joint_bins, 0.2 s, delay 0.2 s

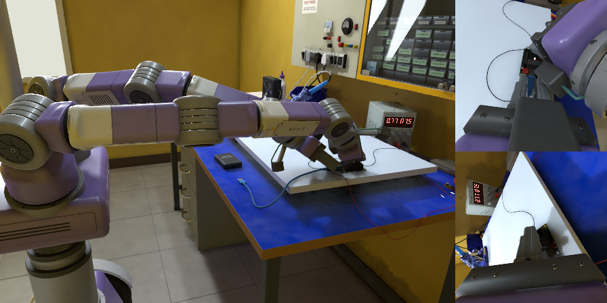R joints 19 77 50 30 -41 37 -156, 796 -185 91, 70 36 -61, -24 -69 -68, 0. L joints -46 90 -48 38 -4 26 48, 711 -178 82, 80 -4 -60, -5 -100 0, 21. Torso joints 94. Camera 198 -883 419, 29 89 -35, 95 -31 0

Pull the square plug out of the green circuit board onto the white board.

128 128 128 128 128 128 128 1 127 128 128 130 128 127 129 0 128
